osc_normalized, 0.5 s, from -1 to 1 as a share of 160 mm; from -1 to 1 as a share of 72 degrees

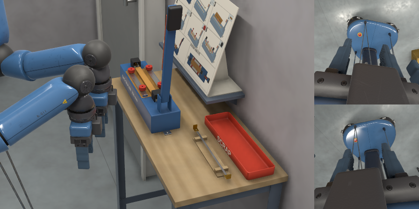R 350 -19 146, 0 0 -100, 0 -100 0, 56. L 374 119 147, 0 0 -100, 0 -100 0, 56. Base. Camera 562 -1082 974, -2 85 -53, 100 3 0

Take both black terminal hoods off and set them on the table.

[0.000, 0.000, 0.000, 0.000, 0.000, 0.000, -0.19, 0.000, 0.000, 0.000, 0.000, 0.000, 0.000, -0.19, 0.114, 0.115, 0.038]
